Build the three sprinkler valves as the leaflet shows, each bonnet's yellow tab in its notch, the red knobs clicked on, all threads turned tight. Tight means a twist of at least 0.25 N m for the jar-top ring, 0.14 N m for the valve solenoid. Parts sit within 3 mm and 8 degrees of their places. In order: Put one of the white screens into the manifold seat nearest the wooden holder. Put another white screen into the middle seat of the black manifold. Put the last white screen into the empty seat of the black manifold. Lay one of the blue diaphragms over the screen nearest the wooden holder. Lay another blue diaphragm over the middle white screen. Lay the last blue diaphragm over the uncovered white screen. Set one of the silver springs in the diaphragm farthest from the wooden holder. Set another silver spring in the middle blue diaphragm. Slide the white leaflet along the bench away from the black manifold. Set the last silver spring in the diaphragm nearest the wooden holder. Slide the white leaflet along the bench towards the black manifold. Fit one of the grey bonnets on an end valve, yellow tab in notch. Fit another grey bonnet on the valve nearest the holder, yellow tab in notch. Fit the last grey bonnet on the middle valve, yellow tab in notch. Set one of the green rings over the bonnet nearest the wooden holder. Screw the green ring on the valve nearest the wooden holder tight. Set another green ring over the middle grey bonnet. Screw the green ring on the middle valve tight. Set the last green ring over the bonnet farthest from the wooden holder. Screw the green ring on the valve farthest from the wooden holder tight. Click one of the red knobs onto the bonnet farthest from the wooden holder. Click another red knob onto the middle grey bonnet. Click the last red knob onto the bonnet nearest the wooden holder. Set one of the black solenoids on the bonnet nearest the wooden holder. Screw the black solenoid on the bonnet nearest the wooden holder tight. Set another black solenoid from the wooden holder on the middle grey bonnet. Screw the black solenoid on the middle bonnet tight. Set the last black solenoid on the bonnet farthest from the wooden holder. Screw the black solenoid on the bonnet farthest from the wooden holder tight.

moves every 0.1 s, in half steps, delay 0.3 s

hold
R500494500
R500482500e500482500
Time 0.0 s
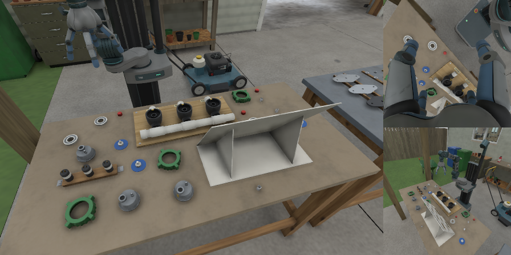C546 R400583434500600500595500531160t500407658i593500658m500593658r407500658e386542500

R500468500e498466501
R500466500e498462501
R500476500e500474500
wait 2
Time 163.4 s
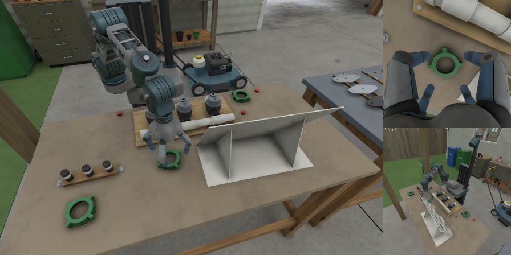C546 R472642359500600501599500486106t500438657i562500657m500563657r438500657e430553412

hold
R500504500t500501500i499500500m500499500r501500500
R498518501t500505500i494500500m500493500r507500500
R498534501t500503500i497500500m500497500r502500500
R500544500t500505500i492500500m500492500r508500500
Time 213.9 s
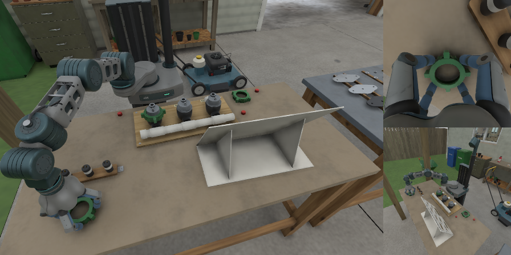C546 R403654309500600500595500532081t500450657i551500657m500551657r450500657e410576380

R511448517500490500500
R523436530500478500500
R537432548500472500500e503432548
R549438563500470500500e507428560
R554446574502472499500
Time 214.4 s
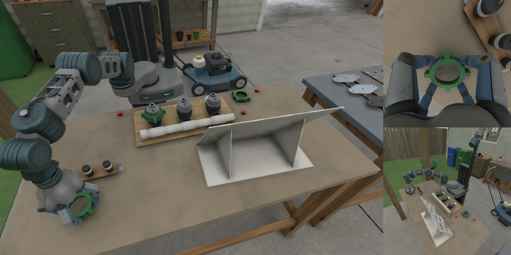C546 R405646311500600500593500537081t500450657i550500657m500551657r450500657e410572382

R559454578502472499500
R561460580503470501500
R562464581503470501500
R563468583502472499500
R564472585502472499500
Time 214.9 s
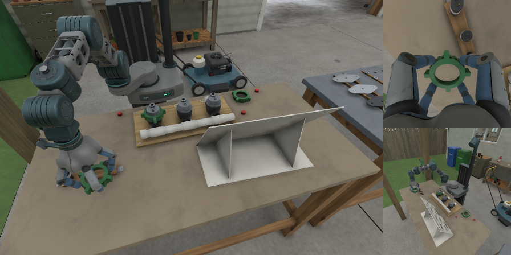C546 R418631329500600499580501560081t500450657i550500657m500551657r450500657e412553398

R564476585502472499500
R566478584503472501500
R566480584503470501500
R566482584502470499500
R566484584502472499500
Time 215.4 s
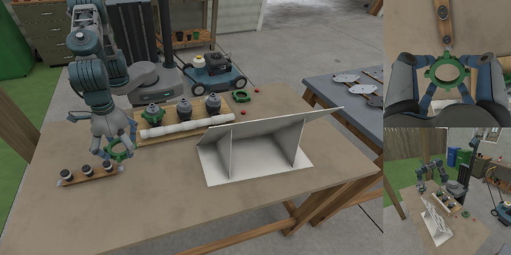C546 R435624351500600499561501579081t500450657i550500657m500551657r450500657e415541417

R567486585503472501500
R567488585503470501500
R567490585502470499500
R565494586502472499500
R564496585503472501500
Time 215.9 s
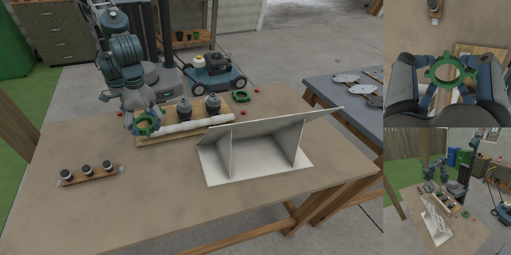C546 R453619374500600499538501593081t500450657i550500657m500551657r450500657e416536433

R566498584503472501500
R567502585502470499500
R567508585502470499500
R564512582503472501500
R555520571503472501500
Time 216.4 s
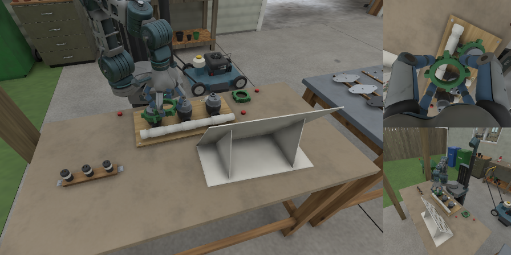C546 R470618397500600499512501599081t500450657i550500657m500551657r450500657e415535440

R543526558502472499500
R527526537502476499500
R514524517502480499500
R506514506502488499500
R501504502
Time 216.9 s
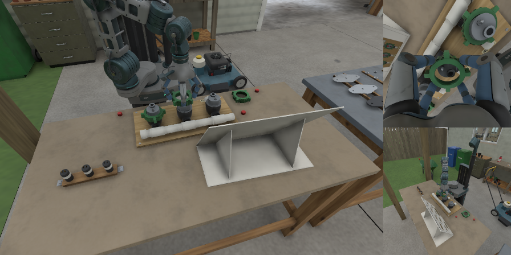C546 R484623416500600499486501599081t500450657i550500657m500551657r450500657e419535439

hold
hold
R500512500500488500500
R500524500500476500500
R502532499500470500500
R502532499500468500500
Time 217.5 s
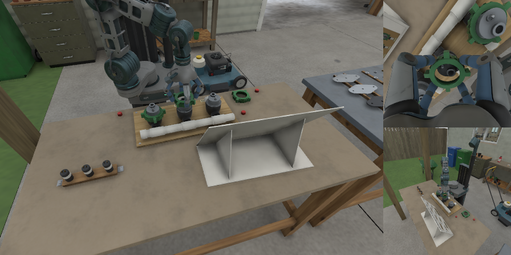C546 R486626417500600500479500598081t500450657i550500657m500551657r450500657e422535439

R500528500499472498500
R500522500499478498500
R500514500500484500500
R500510500500490500500
hold
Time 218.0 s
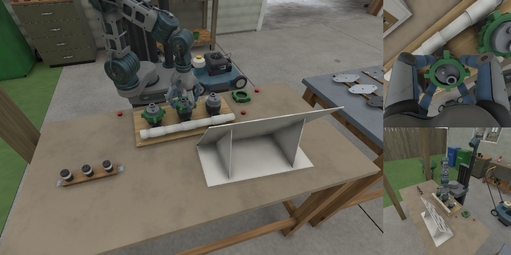C546 R486634417500600500454500589081t500450657i551500657m500551657r450500657e425535437

hold
hold
R502504499502530499500
R502502499500566500500
R503502501500592500500
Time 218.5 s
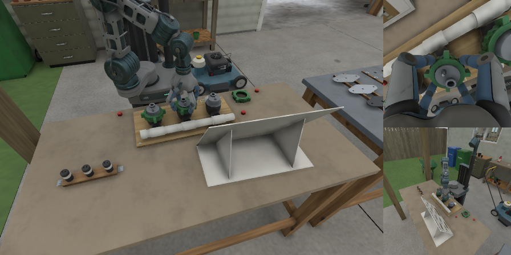C546 R486636417500600500447500585081t500450657i551500657m500551657r451500657e426535437

R501500502500608500500
R501500502498616501500t500510499i481500496m501482496r515500497
R501500502499618503500m501482496
R501500502501616502500m501483496
R502502503501616502500m502483496
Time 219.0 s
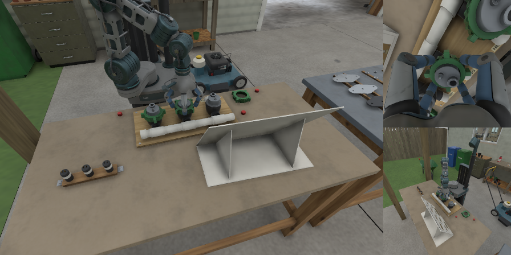C546 R485636417501600500506500600081t500450657i551500657m500550657r451500657e425535437

R502502503501616502500m502483496
R502500503503616501500m502483496
R502500503502616499500m502483496
R503502505502616499500m502483496
R505502504503616501500i482499496m502483496
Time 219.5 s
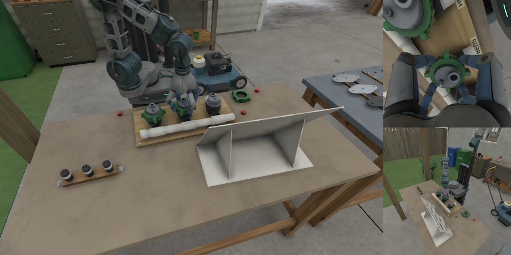C546 R485636417500600499591500541081t500450657i551500657m500550657r451500657e426535438

R505500504503616501500i482499496m502483496r516499496e503502493
R505500504502616499500i482499496m502483496r516499496
R505500504501616497500i482499496m502483496r516499496
R507502503501616497500i482499496m502482496r516499496
R507500503501616497500i482499496m502483496r517499496
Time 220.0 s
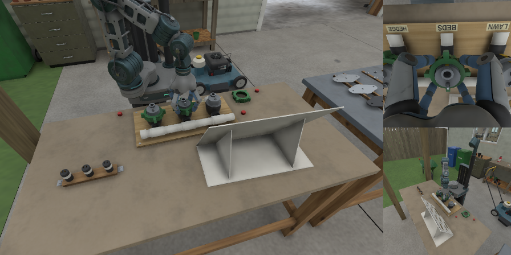C546 R485636417499600499579501439081t500450657i551500657m500550657r450500657e426535437

R506500501501616497500i483499496m502482496r517499497
R506500501501616497500i482499496m502482496r516499497
R506500501499616496500i482499496m502482496r516499497
R506500501498612497500i482499496m502482496r516499497
R506500501499596498500i482499496m502482496r516499497
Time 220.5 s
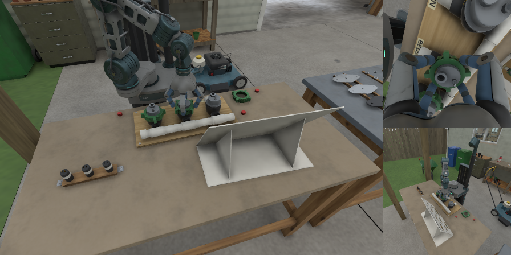C546 R485637417498600500484500401081t500450657i550500657m500550657r450500657e427535437

R506500501499572498500i482499496m502482496r516499497
R506500501499540498500i482499496m502482496r516499497
R506500501499514498500i482499496m502482496r516499497
Ri482499496m502482496r516499497
Ri482499496m503482496r516499497
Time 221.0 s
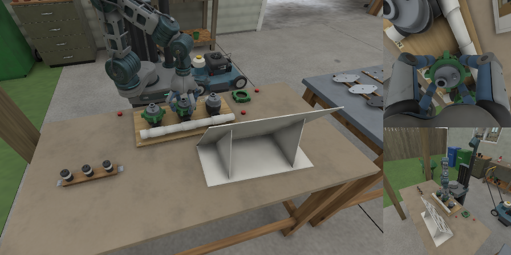C546 R485637417499600500412500452081t500451657i551500657m500551657r451500657e427535437

Rt500507499i486499498m502486498r512499498
Rt500502500i495500500m501495500r504500500
R506496501499496498500t500499500i501500500m500501500r499500500
R504488499499480498500t500497500i503500500m500503500r497500500
R504478499499458498500t500495500i505500500m500504500r495500500
R501476502500432500500t500494500i504500500m500504500r495500500
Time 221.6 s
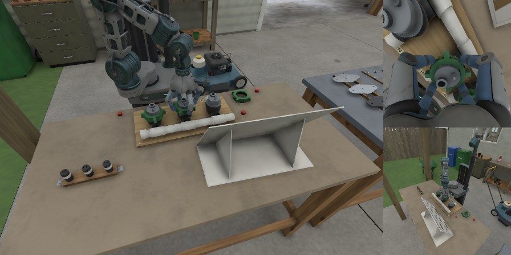C546 R485637417500600501410500457083t500450657i552500657m500552657r450500657e427535437

R498484501500412500500t500496500m500502500
R500492500500400500500m500501500
R500496500500392500500
R500500500500390500500
R499500498500390500500
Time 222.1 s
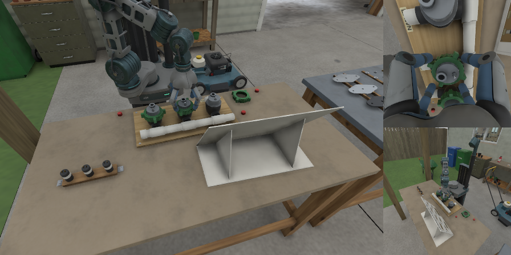C546 R486632417500600500447500415093t500444657i556500657m500556657r444500657e424535438

R499500498498390501500
R500500500500390500500
R500500500500390500500
R500500500500390500500
R500500500500390500500
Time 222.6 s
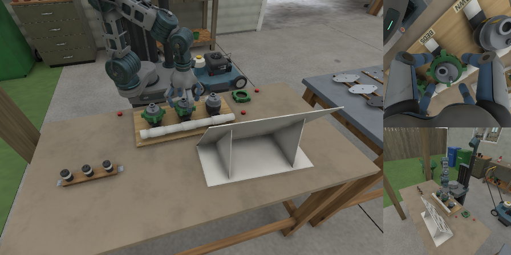C546 R486632417500600500546500411093t500444657i556500657m500556657r444500657e424535438

R500500500500390500500
R500500500498390501500
R500500500498390501500
R500500500500390500500
R500500500500390500500
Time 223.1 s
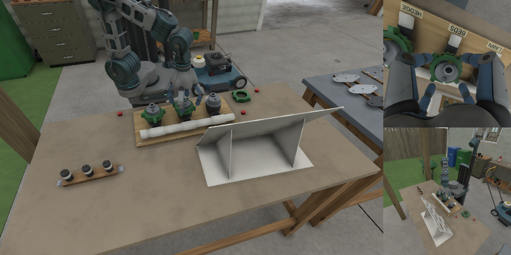C546 R486632417500600500600500494093t500444657i556500657m500556657r444500657e424535438

R500500500500390500500
R500500500500390500500
R500500500500390500500
R500500500500392500500
R500502500500396500500
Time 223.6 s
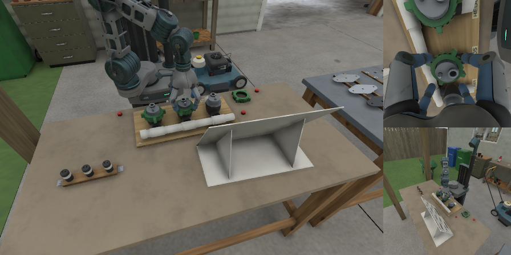C546 R486632417500600500556500583093t500444657i556500657m500556657r444500657e424535438

R500508500499402498500
R498520501499422498500
R498528501500444500500
R500520500500470500500
hold
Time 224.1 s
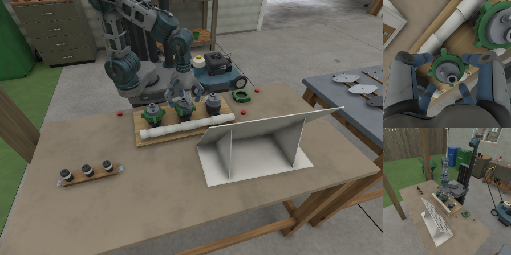C546 R486633417500600500464500593093t500444657i556500657m500556657r444500657e425535438

hold
R500500500
Rt500506500i494500500m500494500r506500500
Rt500502500i497500500m500497500r503500500
R500500500500502500500t500506499i491500499m500491499r509500499
R500500500500504500500t500509499i484500498m500486498r514500498
